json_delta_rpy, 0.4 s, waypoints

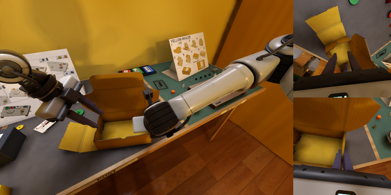R 435 -75 42, 52 -1 -85, -3 -100 0, 8. L 450 126 121, 13 -40 -91, 94 -24 24, 45. Base. Camera 152 -14 456, 75 -13 -65, -17 -99 0

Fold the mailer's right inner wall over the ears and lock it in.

{"right": {"position": {"x": -1.1, "y": -0.6, "z": -7.6}, "rotation": {"roll": 0.2, "pitch": 1.0, "yaw": 0.1}, "grip": 0.05}, "left": {"position": {"x": 6.1, "y": -53.9, "z": 5.8}, "rotation": {"roll": 4.7, "pitch": -20.3, "yaw": -32.9}, "grip": 0.00}, "base": {"forward": 0.0, "left": -0.1, "turn_left": 0.0}}
